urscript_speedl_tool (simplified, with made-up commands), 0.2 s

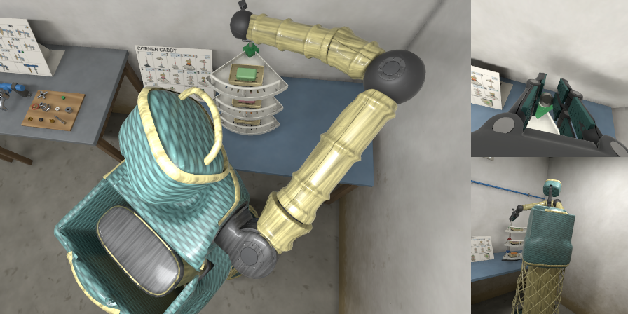R 12 783 842, 11 71 70, 99 -1 -15, 24. Base. Camera 1297, -6 94 35, 100 6 0

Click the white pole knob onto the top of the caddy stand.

speedl(in_tool([-0.013, -0.001, 0.015, 0.00, 0.00, 0.00]), a=5)
rq_move(255)
set_base([0.000, 0.000, 0.00])
